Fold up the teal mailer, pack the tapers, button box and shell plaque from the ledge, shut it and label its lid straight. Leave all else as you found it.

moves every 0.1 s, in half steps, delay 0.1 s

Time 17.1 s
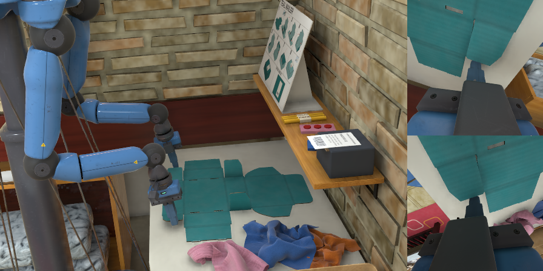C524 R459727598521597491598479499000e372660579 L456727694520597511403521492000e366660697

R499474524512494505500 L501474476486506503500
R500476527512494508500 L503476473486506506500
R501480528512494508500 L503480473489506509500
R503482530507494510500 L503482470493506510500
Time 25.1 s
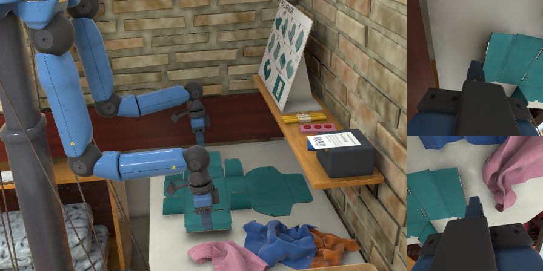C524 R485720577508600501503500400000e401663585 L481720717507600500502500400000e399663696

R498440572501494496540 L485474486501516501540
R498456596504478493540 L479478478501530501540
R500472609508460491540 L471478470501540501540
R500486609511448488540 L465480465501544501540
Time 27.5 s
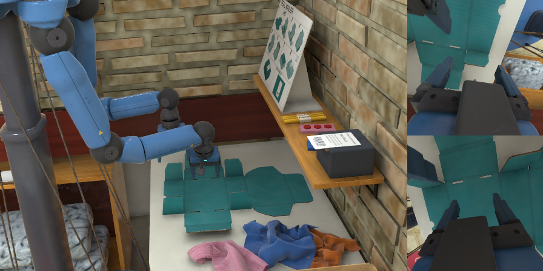C524 R484722661499589545600500503074e415660597 L457712675500600500400500497094e380663697

R506548508501498499500 L500546508
R505548507 L502556507
R503540503 L503554503
R500532500 L503540500
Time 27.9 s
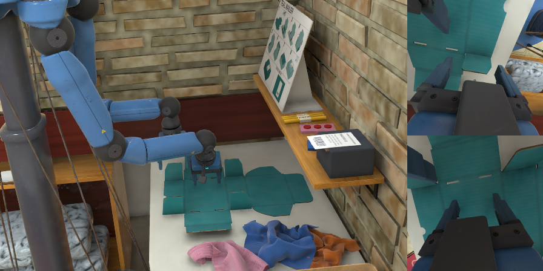C524 R485732663498589546600500504074e418659599 L457724676500600500400500496094e379663697

R499524499 L506524500
R499522499 L510510501
L514500502
L518490501
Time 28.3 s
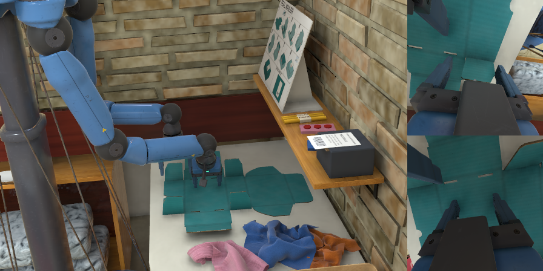C524 R485732662498588547600500504074e419659599 L458726676501600500400501496094e381663696

L520484499
L525478499
L533474500
L540474501
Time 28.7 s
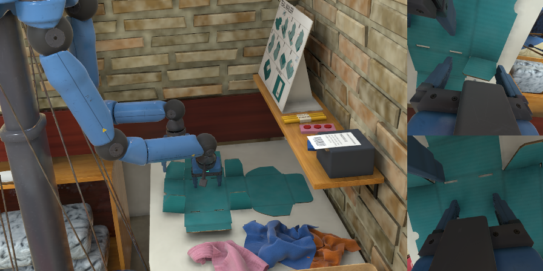C524 R485732662499588547600500504074e419659599 L461722676499600500400499497094e385663695

R497522500497500500500 L547476503
L551482501
L554488501
L554494501
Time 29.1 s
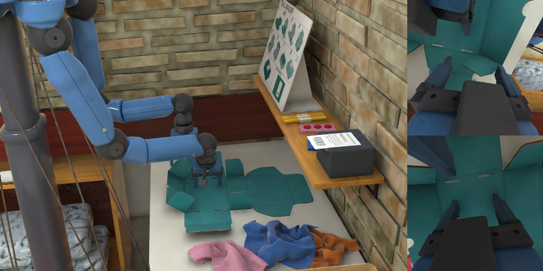C524 R485732662499589546600500503073e419659600 L469717676498600500400498497094e393663693

L554500501
L551508501
L547514503
L538520503
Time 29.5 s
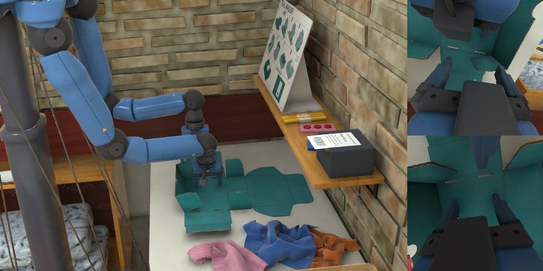C524 R485732662499589546600500503073e419659600 L479716676499600500400499497094e402662692

R496516499499500499511 L530522503
R496492499 L517518502500500497500
R496462499497500500517
R497428492487500502500
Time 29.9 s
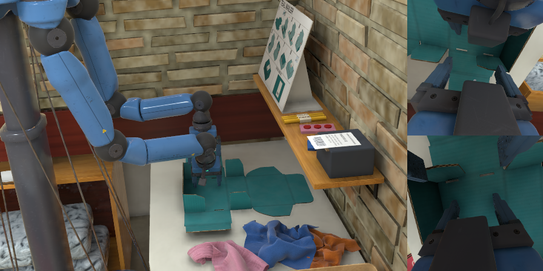C524 R485729662498589545600500503084e417659599 L484717677498600500400498496093e406662691

R489414482475498504500
R474424487
R463442496493500502500 L496512502
R442470498
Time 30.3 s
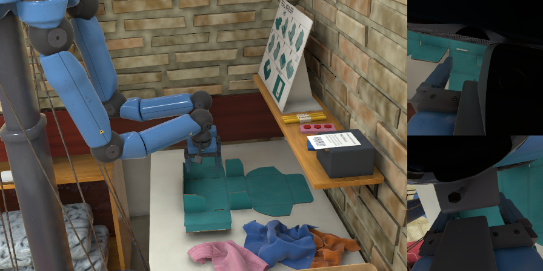C524 R480713660497594535600502504090e413660598 L483717677499600500400499496093e406662691

R431494498
R448522498
R479542499
R507556501
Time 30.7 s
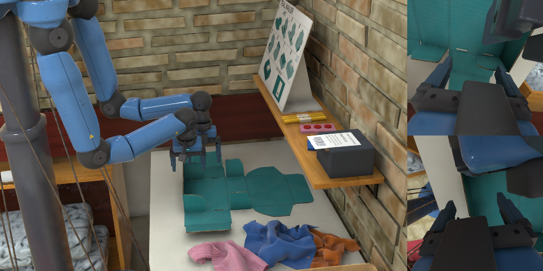C524 R469716659497594534600502504090e405662594 L483717677499600500400499497093e406662691

R524562501 L499514501
R527566500
R520564502500500500493
R511552500
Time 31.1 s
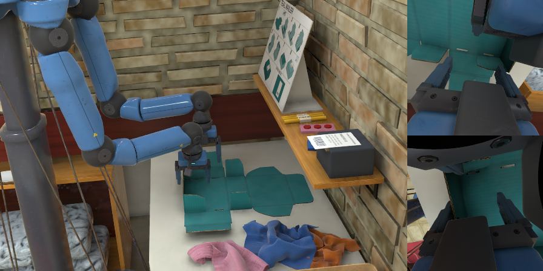C524 R474730660496594534600503504090e410661597 L484717677498600500400498496093e406662691

R506536500 L497510500
R501524499 L504494501
L514478502
L544474503
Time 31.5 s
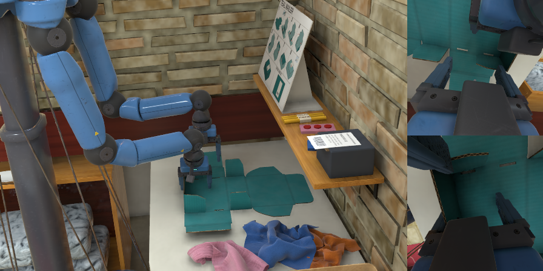C524 R475733660499594535600500504085e411661597 L484715677500600500400500497094e407662691

L567484502
L581494504
L585500505
L575506504
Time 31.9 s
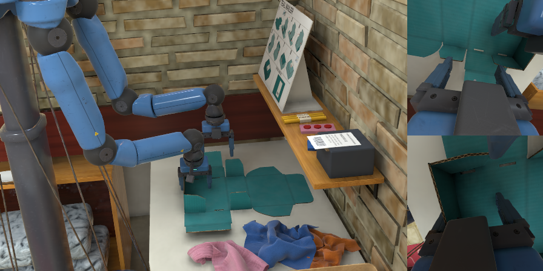C524 R475733660499594535600500504085e410661597 L500712677500600500400500497094e422658689

L557510504
L533508503
L514504502
hold
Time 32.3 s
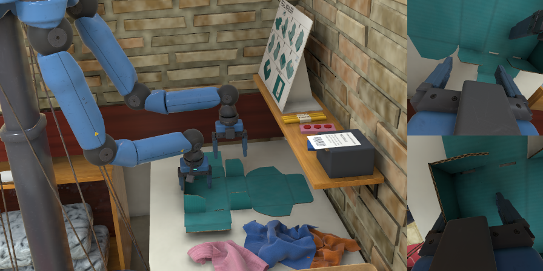C524 R475733660499594535600500504085e410661597 L507713678500600500400500497094e429655689

hold
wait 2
L506504500
L508506500
hold
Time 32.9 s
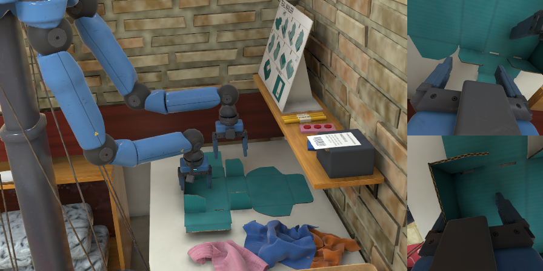C524 R475733660499594535600500504085e411661597 L508714678500600500400500497094e429655689

hold
L504506501
L507524501
L510542498500502500500
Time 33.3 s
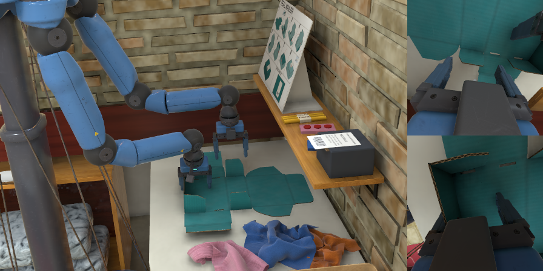C524 R475733660499594535600500504085e411661597 L508716678500600500400500497094e430654689

L507552498
L503552500
L500540500
L497526500
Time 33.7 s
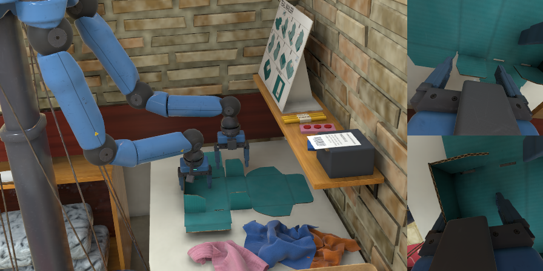C524 R475733660499594535600500504085e410661597 L508726678500600500400500497094e431654688

L494512500
L492502500
L489492500
L486486501
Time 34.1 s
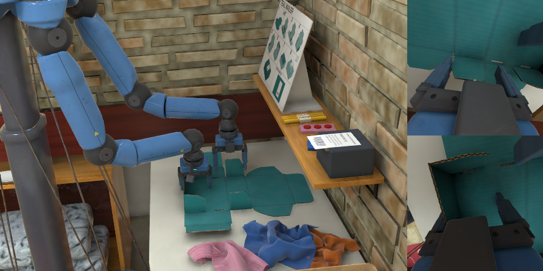C524 R475733660499594535600500504085e410661597 L506726677501600500400501497094e428655689

L480482501
L473482500
L465482500
L457486499
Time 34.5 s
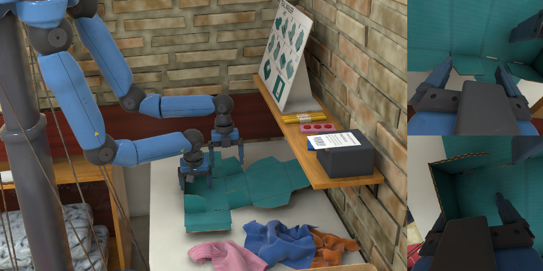C524 R475733660499594535600500504085e410661597 L502720677503600500400503497094e422657689

L455490499
L452494499
L450500500
L452504499
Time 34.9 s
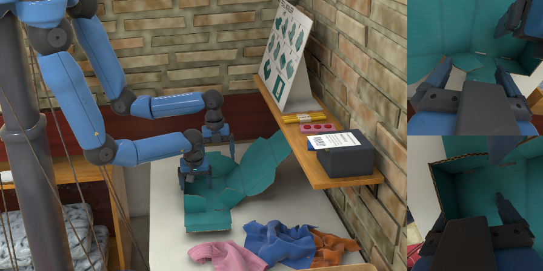C524 R475733660499594535600500504085e411661597 L494716677504600500400504497094e413660690

L453510500
L456514500
L462520500
L469522501500500508482
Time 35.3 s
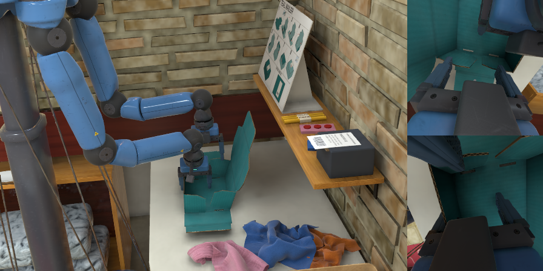C524 R475733660499594535600500504085e411661597 L485716676503600500400503497094e405662691

L482522499
L494522500499500507464
L499524499
L507522501
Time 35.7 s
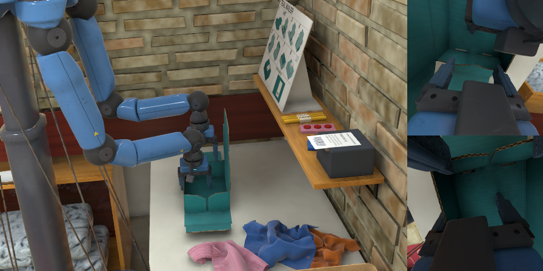C524 R475733660499594535600500504085e411661597 L481717676500600500400500498078e404662691

hold
R496516499499500507505
R497488497 L510522501
R497454497
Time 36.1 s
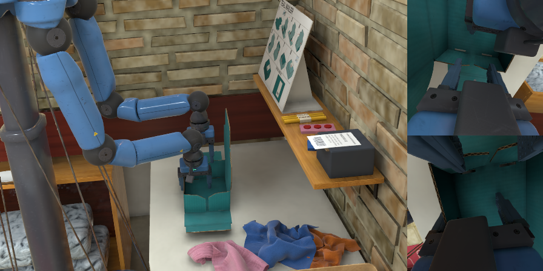C524 R474732659499594534600500504083e410661597 L483717676501600500400501498056e404662691

R503418497500502503500
R501406490500502500494
R505424474497504494500
R512450454492506488500
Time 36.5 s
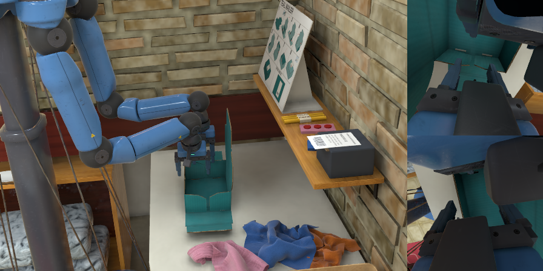C524 R474714656501594534600498501090e407662594 L483717676502600500400502497056e404662691

R520470423488508478500
R526478396486512468500
R530482380483514462500
R531482373482516461500
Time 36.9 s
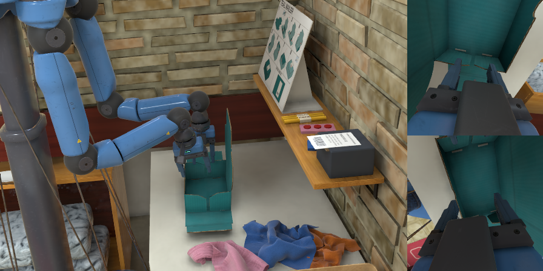C524 R479708635525594523597476495078e394663586 L483717676502600500400502497056e404662691

R531482373482516461500
R529482374482514464500
R528488373481512474500
R526496372481512485500
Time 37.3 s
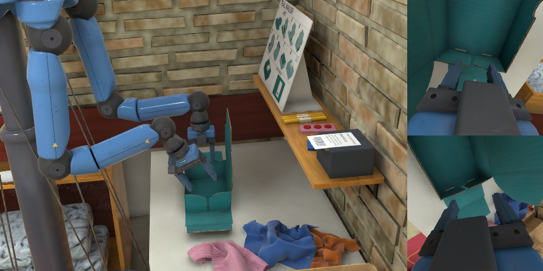C524 R484704608549587508587452490078e379662582 L483717676502600500400502497056e404662691

R526502372481512494500
R524506377483510498500
R520516396486508501500
R517526417487508502500
